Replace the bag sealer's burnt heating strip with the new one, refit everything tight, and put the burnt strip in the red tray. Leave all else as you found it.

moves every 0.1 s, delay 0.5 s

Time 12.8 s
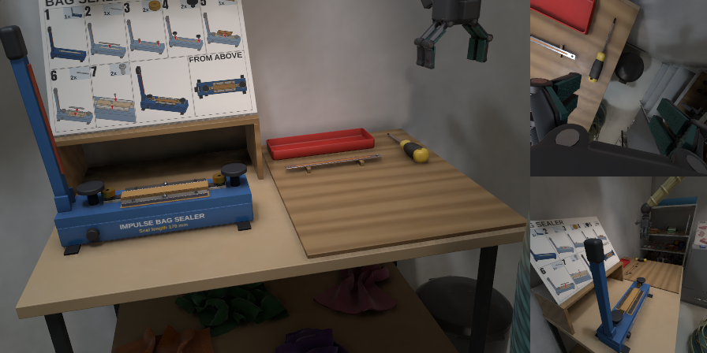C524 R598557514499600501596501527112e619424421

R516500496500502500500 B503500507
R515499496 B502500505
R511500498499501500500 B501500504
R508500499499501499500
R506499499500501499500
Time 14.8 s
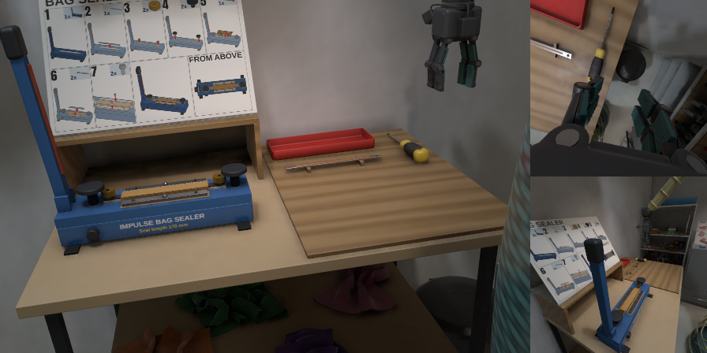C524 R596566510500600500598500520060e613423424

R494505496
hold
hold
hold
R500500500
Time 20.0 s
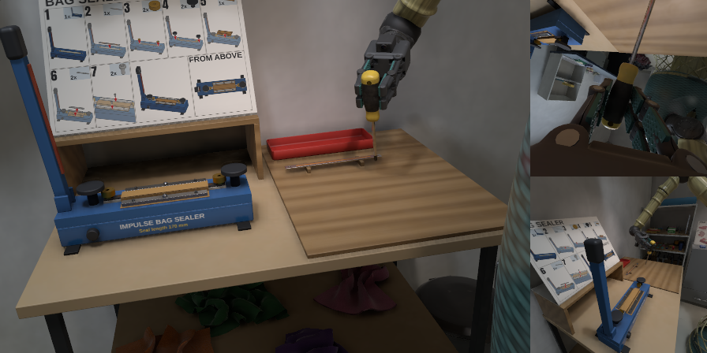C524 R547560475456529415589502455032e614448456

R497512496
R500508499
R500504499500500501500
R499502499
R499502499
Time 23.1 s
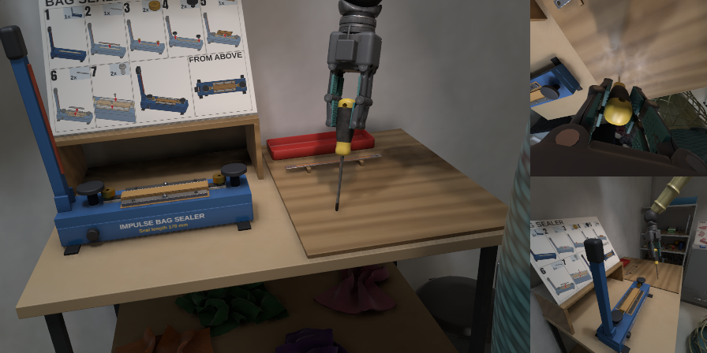C524 R535567462484595474587501450032e571422401

R499494497
R497485498500498499500
R490475498502494501500
R482471497504488502500
R472468494505482503500
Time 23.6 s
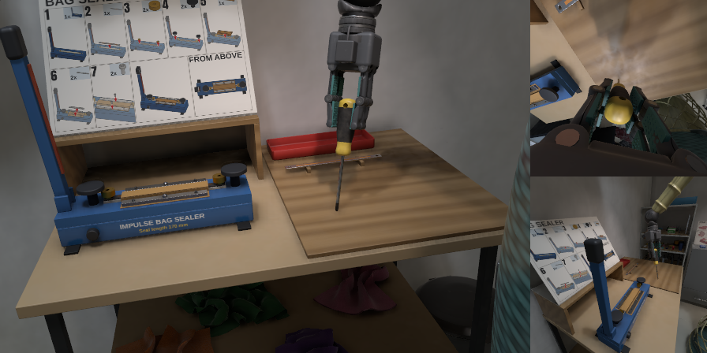C524 R535567462485596475587501450031e569422399

R462466493506477504500
R459466493506474503500
R458467493506472503500
R455473492507471504500
R452480491507470504500
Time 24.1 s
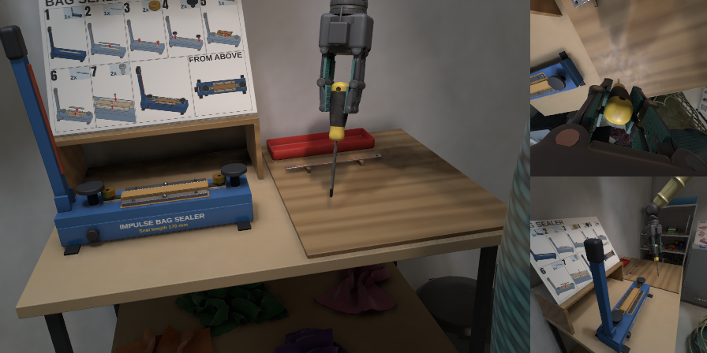C524 R530557461487596477591503459031e570420391

R448488491507467503500
R447496491507465502500e484508509
R446500490506464502500e480511510
R445501490506465502500e479512511
R446502491506465501500
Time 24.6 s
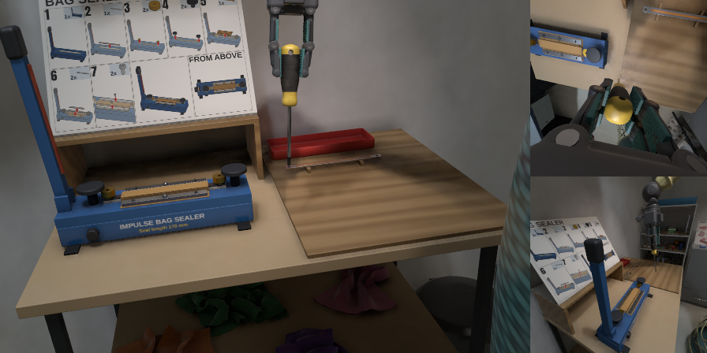C524 R508539457491598483599511509031e572417383

R447504491506465500500
R451510491505468500500
R458514492504473500500
R471514495503481500500
R483512497502488500500
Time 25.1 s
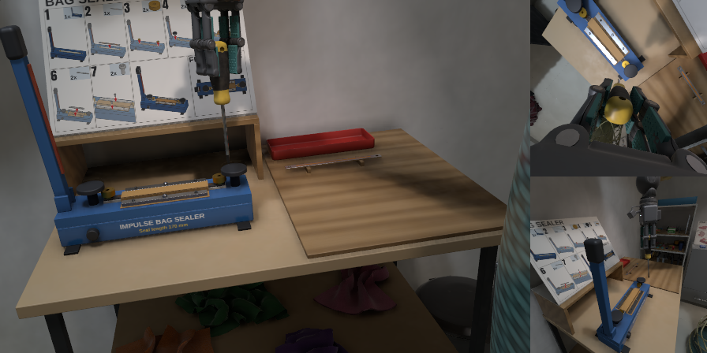C524 R478536451496600492571509570031e562422387

R493506499
R498502499500499500500
hold
hold
hold
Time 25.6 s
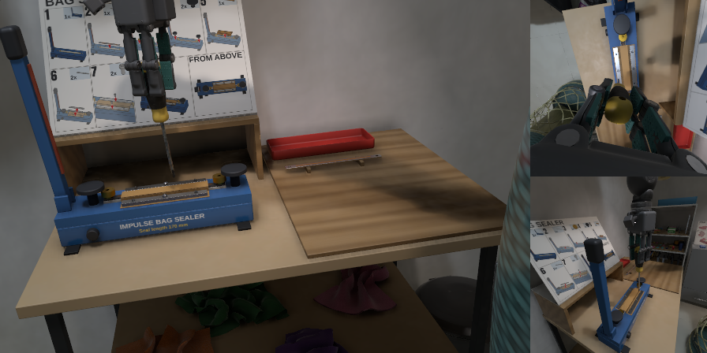C524 R453542446500600499524501597031e549431393

hold
R498503500
R496507499
R495510498
R495509498
R497505499
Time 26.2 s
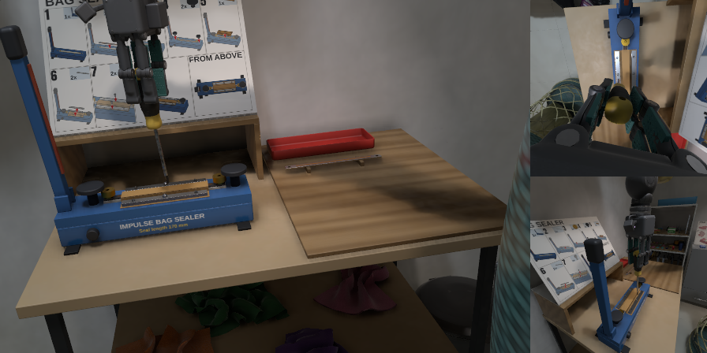C524 R451543446500600500519500598031e547433394

R499503500
R500505500
R501507499
R500505499
R500506500
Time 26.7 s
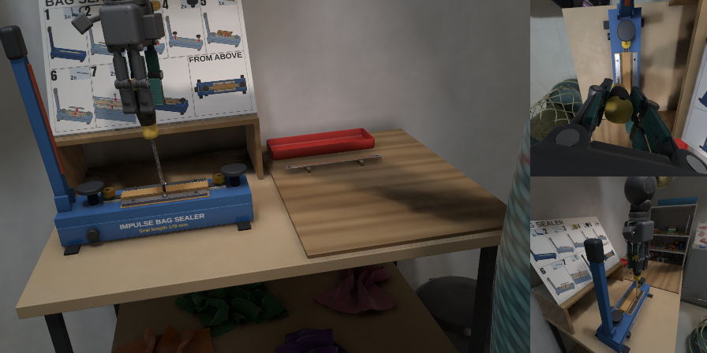C524 R449548445500600500519500598031e545434395

hold
hold
R501506499500478500500
R501505498500455500500
R503505499499448500500
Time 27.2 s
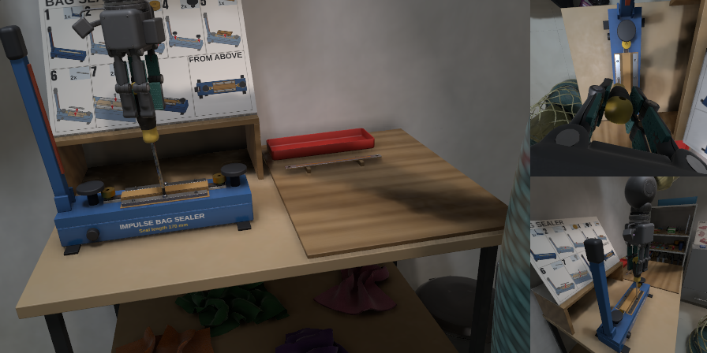C524 R449549445500600500519500598031e544435395

R503504501498448500500
R503504501499448500500
R502504501500447500500
R502504501500448500500
R502504502499448500500e514513534
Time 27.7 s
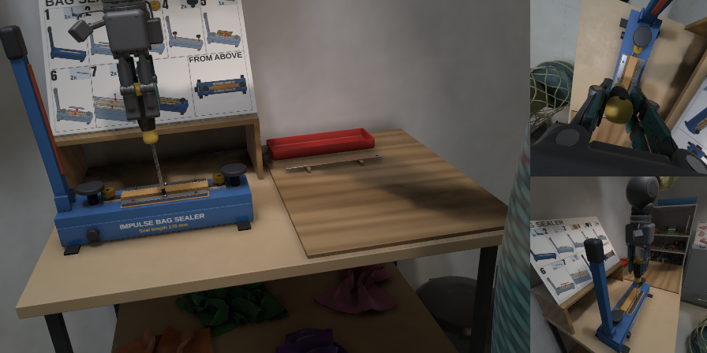C524 R449549444500600501476499597031e547435401

R501504502499448500500e513515534
R501504502500447500500
R501504503500447500500
R501504503499448500500
R500504502499448500500
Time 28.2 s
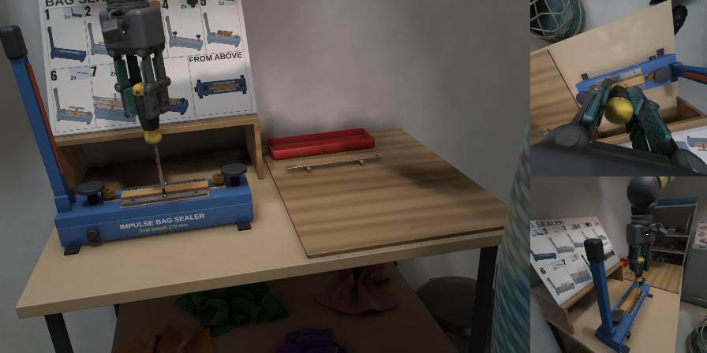C524 R451549444500600500406500534031e557439422

R500504502499448500500
R500504502499448500500
R500504502499451500500
R500504502499470501500
R500504502500489501500
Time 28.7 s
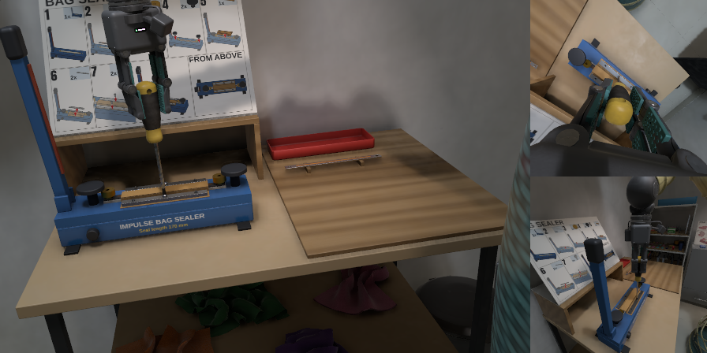C524 R451549445501600500421501439031e563447439

hold
hold
R500500500
R501496500500501500500
R501492500500505500500
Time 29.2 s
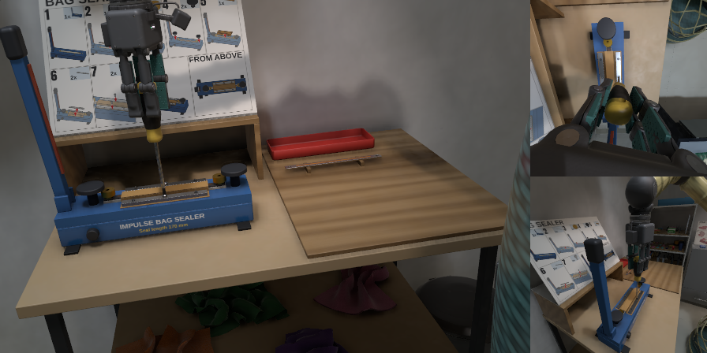C524 R452549446500600499484499401031e567457451

R500489499501512500500
R500491499501530500500
R500495500500547500500
R500497501501555500500
R500499500501557500500e492479472
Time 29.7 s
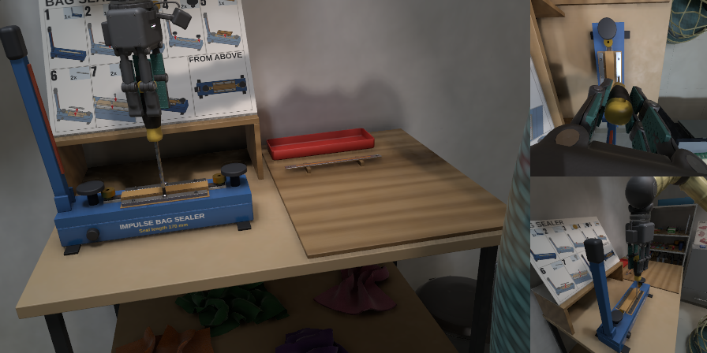C524 R452548446500600499483499401031e567457451

R500500499501558501500
R501500500501558501500
R501499499500558500500
R500499499500558500500
R499500499501558500500
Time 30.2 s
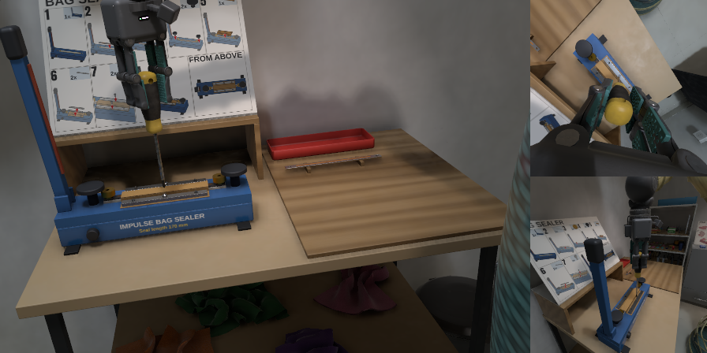C524 R452545446500600500420500440031e565448441

R499500499501558500500
R499499499501558500500
R499499499501557500500
R499500499500558500500
R499500499500558500500
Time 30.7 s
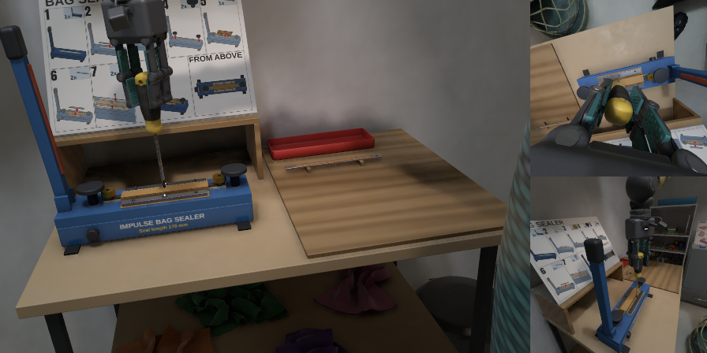C524 R452545446500600500411500546031e560438423

R499500500501553500500
R499499499501546500500e486502473
R500499499501543500500e494501489
R500500500500543500500e496501495
R500501501500543500500e497501497
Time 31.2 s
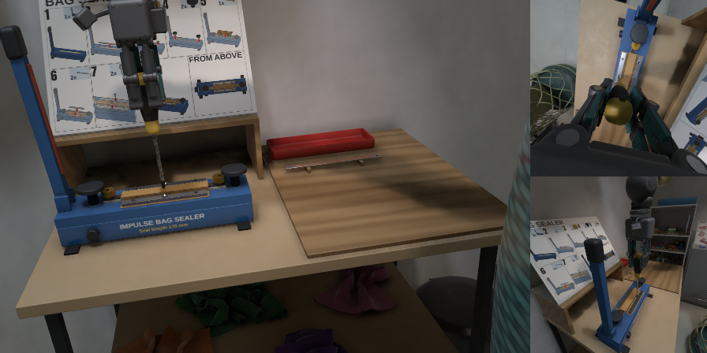C524 R451545445500600499503501600031e549433401

R499501500500543500500e499501501
R499500499500543500500e501500503
R500499500500542500500e501500502
R500500501500542501500e501500502
R499500500500543500500e501500502
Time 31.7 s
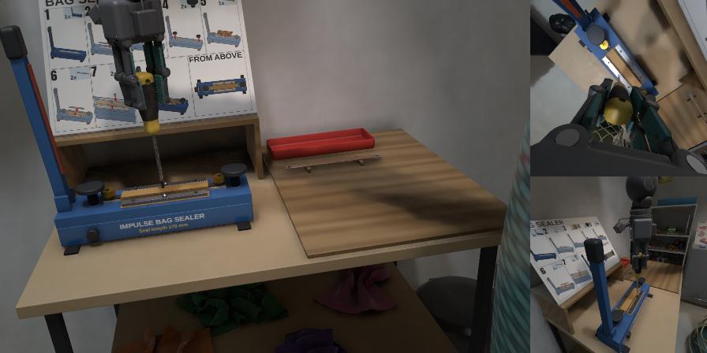C524 R451545445500600500579500561031e543434389

R500500500500544500500e500500502
R500500501501543500500e499500498
R500499501501542500500e499501498
R500499500500543500500e500500500
R500500500500543500500e501500502
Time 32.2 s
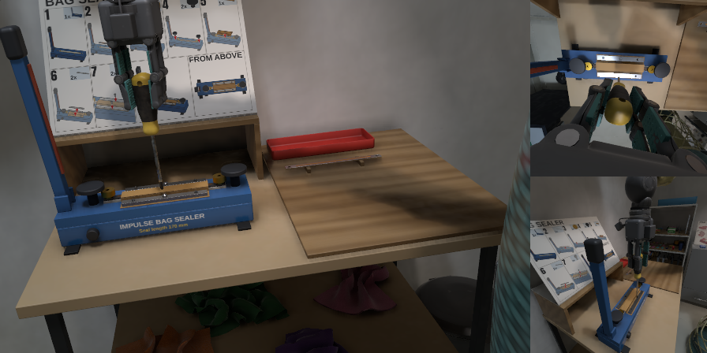C524 R450546446500600500599500483031e543434389

R500500500500543500500e501500503
R500500500501543500500e502500503
R500499501501543500500e500500498
R501499501500540501500e498500495
R500499500500525500500e498500496
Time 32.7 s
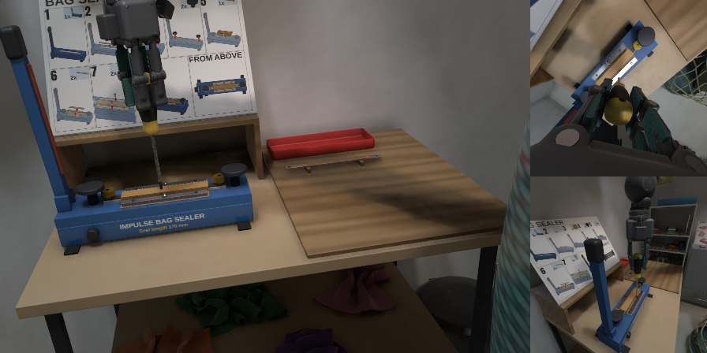C524 R450546446500600500554500416031e542434389

R500500499500508500500
R500500500500501500500
hold
hold
hold
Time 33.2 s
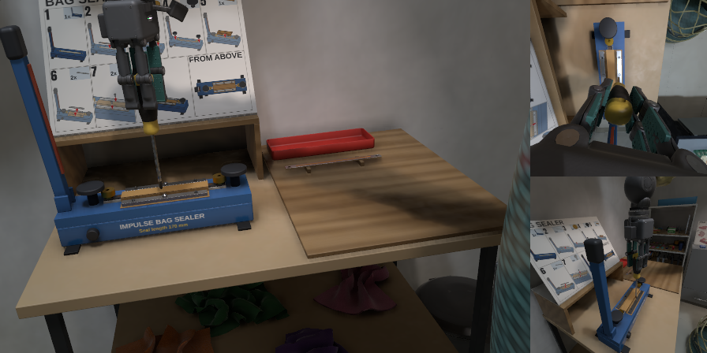C524 R450546446500600500479500402031e542434389

R502503499
R505506499
R504506499501501500500
R501505499500500500500
R499505499500495500500
R499505500500487500500
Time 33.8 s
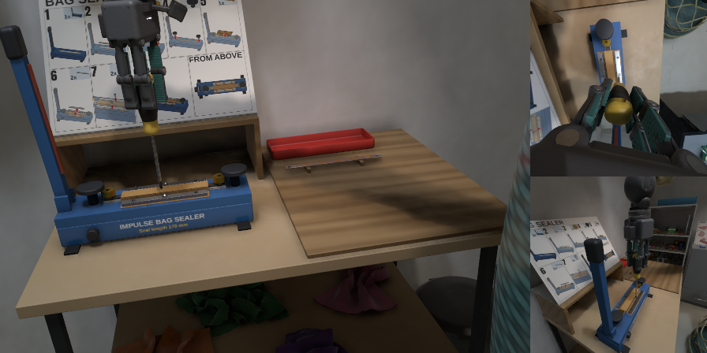C524 R450546446500600500477500403031e542434389

R500504500500469500500e511499524
R500504500500451500500e518500538
R499504500499443500500e521502545
R499504500498441500500e521505547
R499504500498441500500e520509548
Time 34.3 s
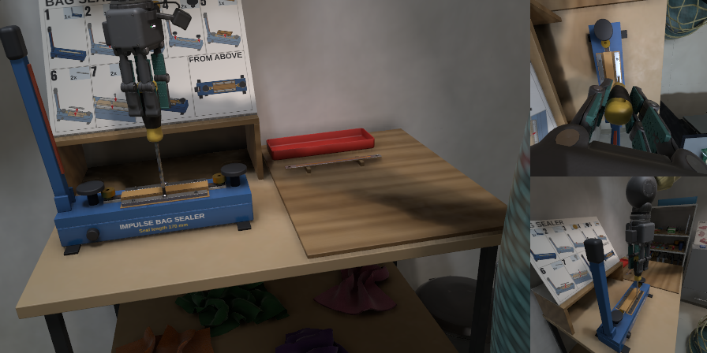C524 R451549446500600500479500402031e542434389

R500504499498441500500e520512548
R500504500498441499500e519515547
R500504500498441499500e517517546
R500504500497441499500e515520544
R500504500498441499500e513522542
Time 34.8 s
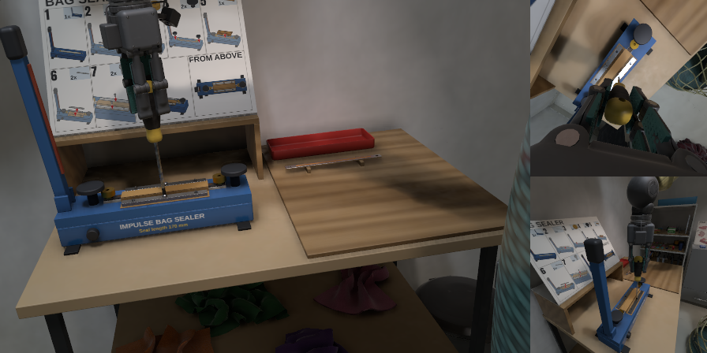C524 R451549446500600502561501421031e550434406

R500504500498441499500e512524540
R500504500498442499500e510525538
R500504500498442499500e509525535
R500504500498443499500e508525532
R501504501498444499500e507525529
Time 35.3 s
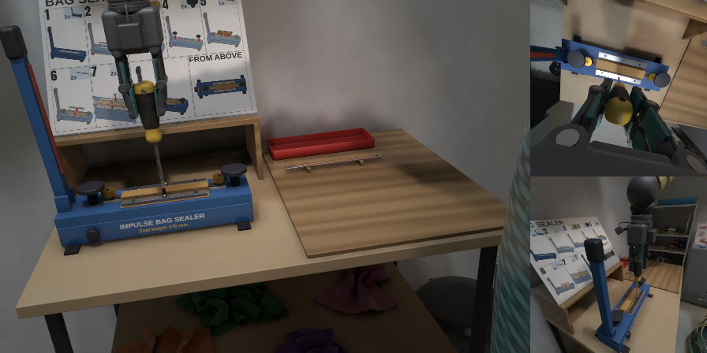C524 R451549445500600501598500521031e560441428

R501504501499444499500e507525527
R501504501499444500500e506525524
R501504501499444500500e505524522
R501504501500444500500e504523520
R501504500500446500500e503522518
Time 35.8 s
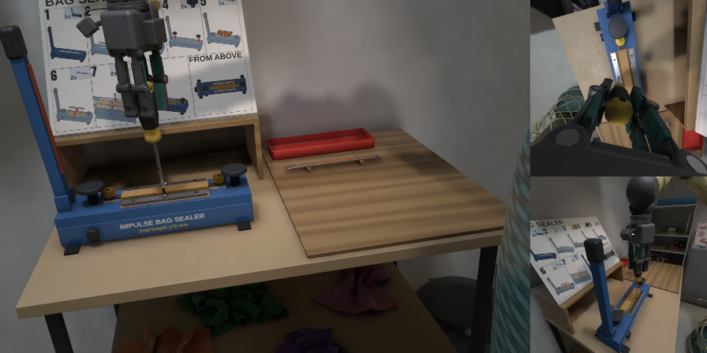C524 R451549445500600501525499597031e565453446

R501504501500446500500e503522517
R501504501500446499500e502521515
R501504501500447499500e502521514
R501504500500446499500e501520513
R501504500499446499500e501519512
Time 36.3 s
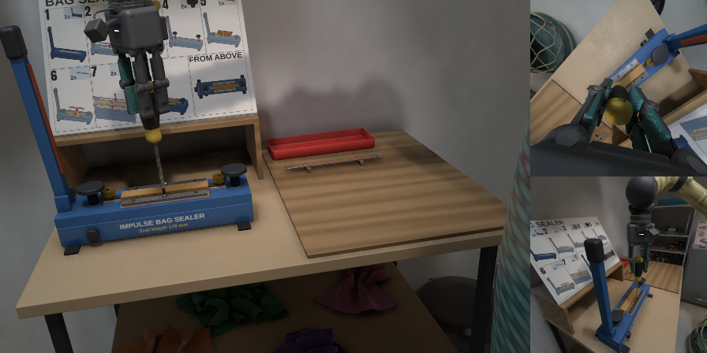C524 R451549445500600500428500569031e568465459

R501504501499447499500e501519511
R501504500499447499500e500519510
R501504500500447499500e499518509
R501503500500448499500e499518509
R501503500499462499500
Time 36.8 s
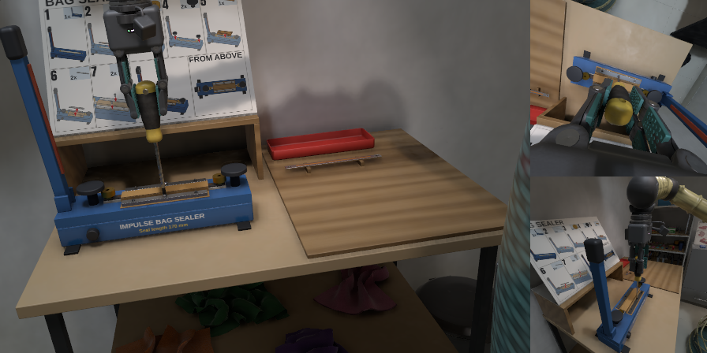C524 R452549445500600501403500474031e569476466

R501503501499482499500
hold
R500504499
hold
hold
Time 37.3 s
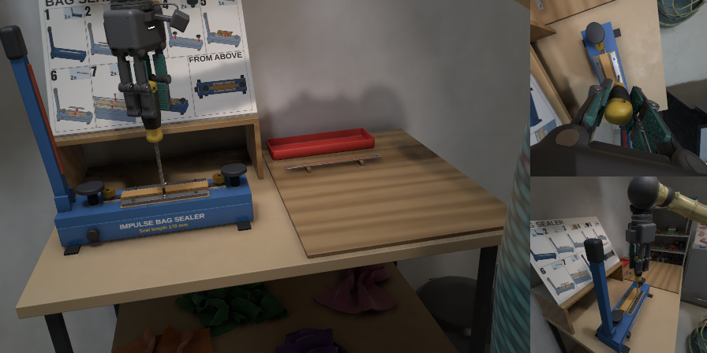C524 R452549445499600501469501405031e569485471

R500503500
R500500500
R499497500
R499492500500505499500
R500488500501512500500
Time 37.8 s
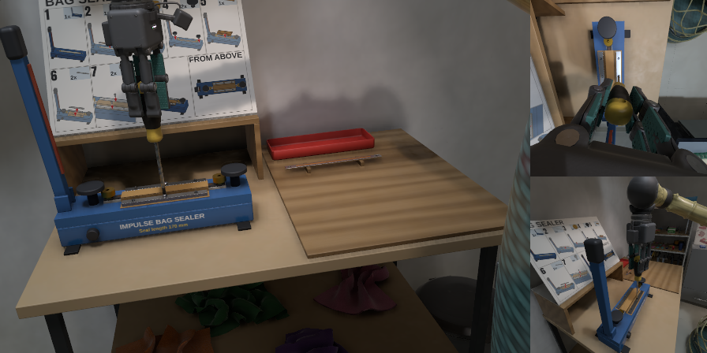C524 R452549445499600500485500401031e569486472

R500491500501529500500e501489495
R500496501500545500500e501488494
R500498501500551501500e501485492
R501499500501553501500
R501499500501553500500e501482490
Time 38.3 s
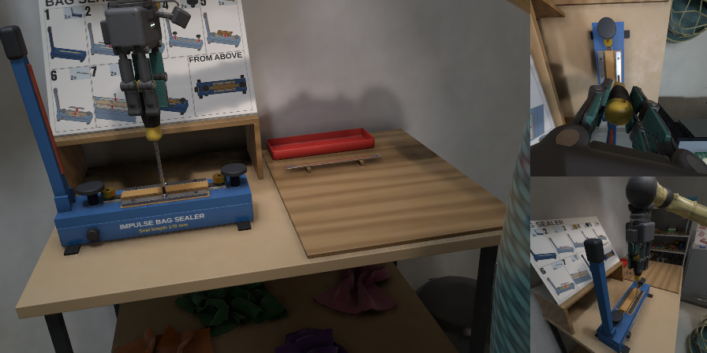C524 R451548446500600500482500402031e569485471

R500499500500553500500
R500500500500553501500e500483490
R501500500500553501500
R501499499500553500500e499481487
R500499499501553500500
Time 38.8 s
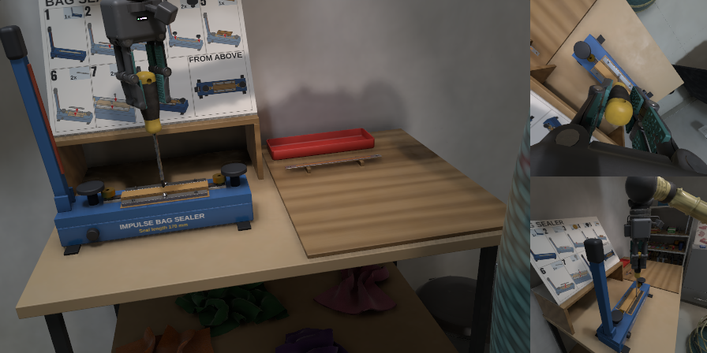C524 R452545446500600500417500445031e570477467

R500500499501553500500e498481484
R500499498500554501500
R500499499500555501500e497479481
R500499499500556500500
R500500498500556500500e494479477
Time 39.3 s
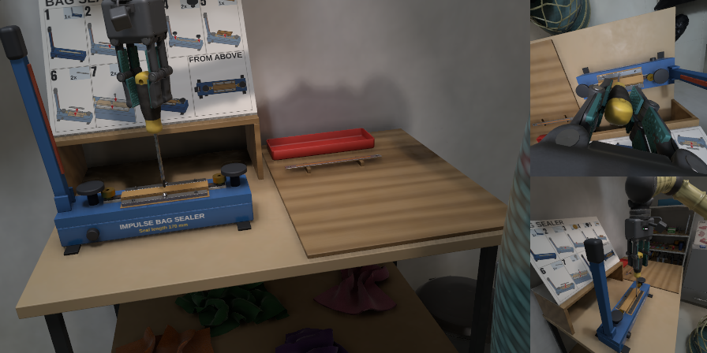C524 R452545446500600500409500542031e569467461

R500499498501555500500
R500499498501555500500e492479473
R500499498501556500500
R499500499500557500500e490479469
R499499499500558501500
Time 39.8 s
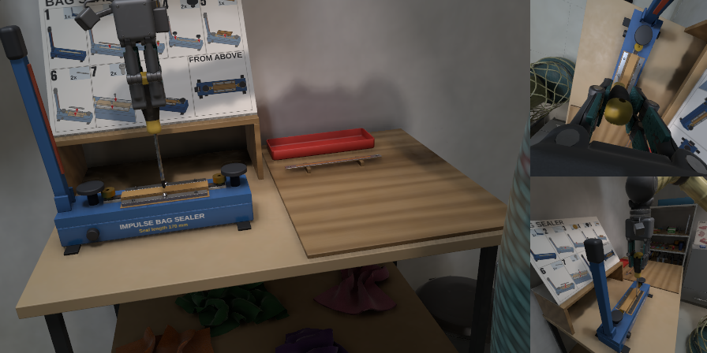C524 R452545446500600499491501600031e568455450

R500499500501558500500e488481464
R500499500501559500500
R499499500501559500500e484486461
R499499500501558500500
R500500500501558500500
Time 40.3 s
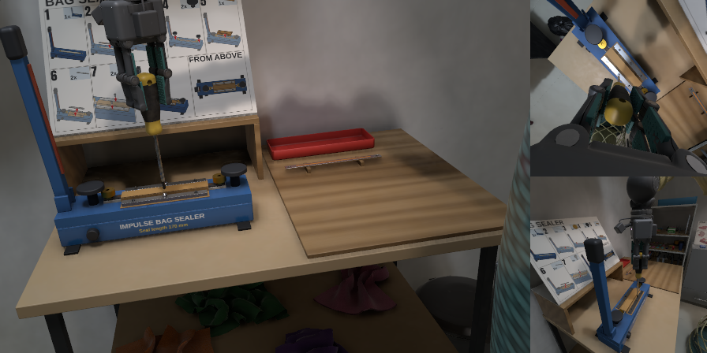C524 R452546445500600499584500555031e563444435

R500499500501557500500e482493460
R500499501501558501500
R501500502501558501500
R501500501500557500500e479501461
R500499500500540500500
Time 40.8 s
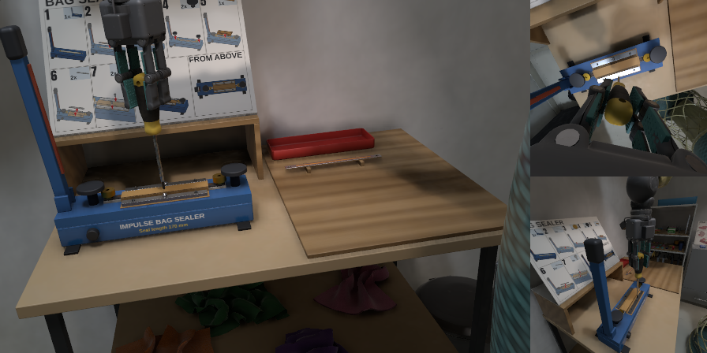C524 R451546445500600500585500448031e555435413

R501500501501516500500
hold
R500499500500500500500
hold
R500500499
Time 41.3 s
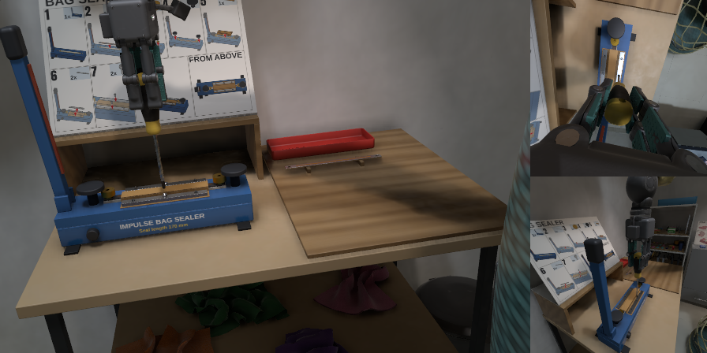C524 R451545446500600500491500400031e545433391

hold
R500502499
R498505499499500500500
R498507499
R499506500
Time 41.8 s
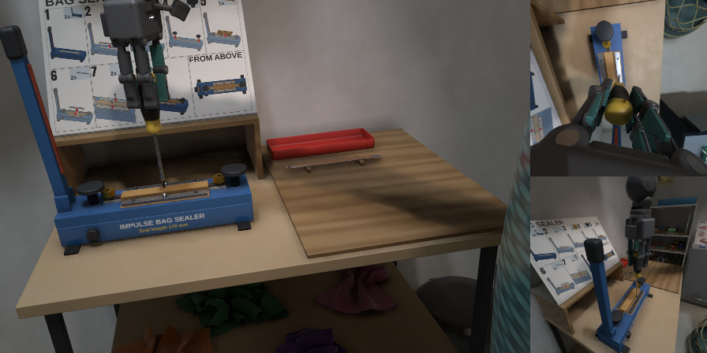C524 R451545446500600501476501403031e543434388

R500505499500497500500
R500505499500491500500
R500505499500475500500
R500504499499455500500e517499535
R500504499498444500500e522501546
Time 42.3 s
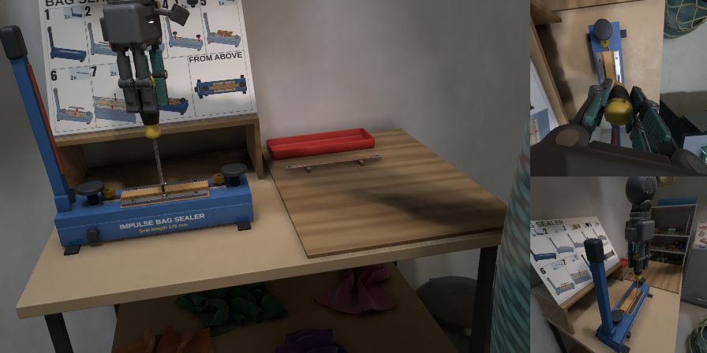C524 R451548446500600500477500403031e542434389

R500504500498442500500e522504549
R500504500498441500500e522508549
R500504500497441500500e520511549
R500504500497441499500e519513548
R500505500498441500500e517516546
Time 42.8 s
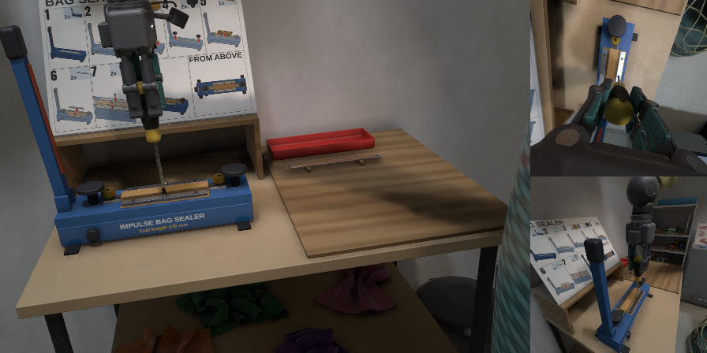C524 R451549445500600502515502401031e545434395

R500505500498441500500e516519544
R500505501498442500500e515521543
R499505501498441500500e513523542
R499505501498441500500e512524539
R499505501498442500500e511525536
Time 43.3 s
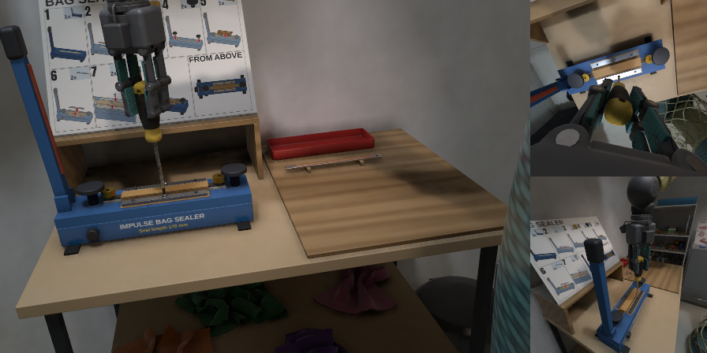C524 R451549445500600501596500471031e556437418

R500505501498444500500e510526533
R500505501498444501500e510525531
R500505501499443501500e509525529
R500505501499444500500e507525527
R500505501499444500500e506525524
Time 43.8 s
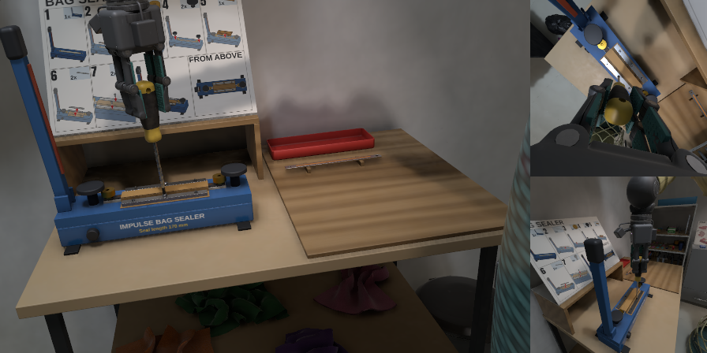C524 R451549445501600501568499573031e562447439

R500504501499444500500e505524522
R501504501499446500500e505523519
R500504501499446500500e504522518
R500504500499446500500e503522516
R500504500499446500500e503521515
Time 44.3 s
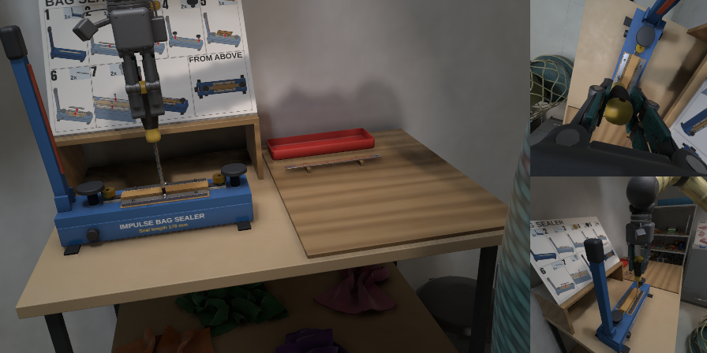C524 R451549445501600501468500595031e566460454

R501504500499446500500e503521515
R500504500499447500500e502520513
R500504500499447500500e502520512
R500504500499447500500e502520511
R500504500499446500500e501520511
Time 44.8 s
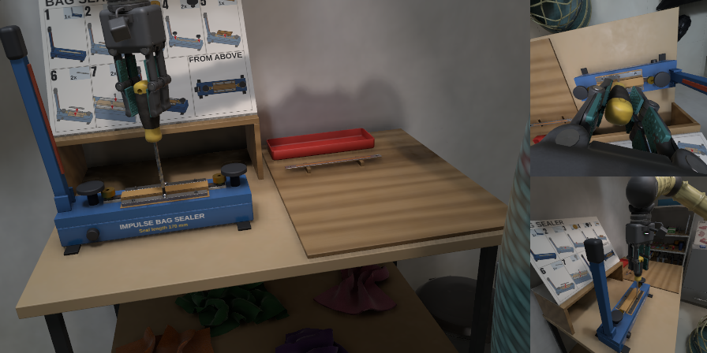C524 R451549445501600500402501521031e568471463

R500504500499447500500e501519510
R500504500499457500500e501515508
R500504500499477500500
hold
R500504500
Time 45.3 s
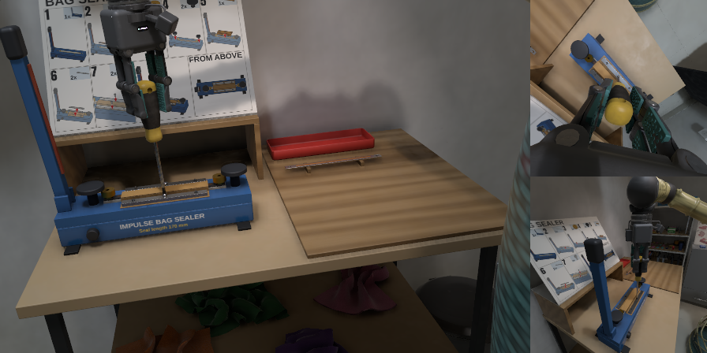C524 R451549445500600501431501428031e569481469

hold
hold
R500500500
R500497500
R500492500499505500500
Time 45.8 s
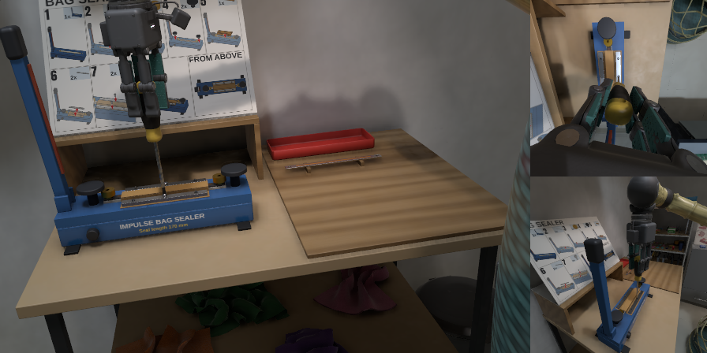C524 R452549445500600501484501401031e569486471

R500488500500512500500
R500491501500529500500e501490496
R500496501500545500500e502487494
R500498501500551501500e502484492
R500499500501552501500
R500499500501553500500e500482490
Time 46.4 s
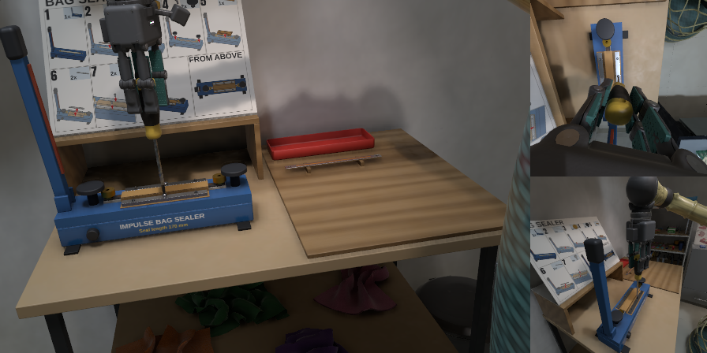C524 R452547445500600500479500402031e569485471

R500500500500553500500
R500500500500553500500e501483490
R501499500500553500500
R501499500501552500500e500481487
R500500499501553500500
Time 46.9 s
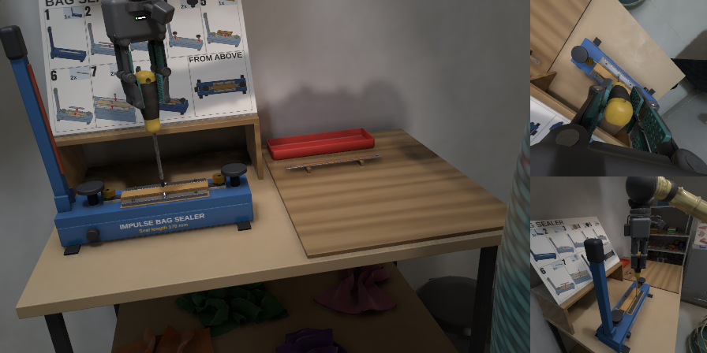C524 R452545446500600500411500454031e570477467

R500500499501553500500e499481484
R500499499501554501500
R500499499500555501500e497479481
R500499499500556500500
R500500498500555500500e494478477
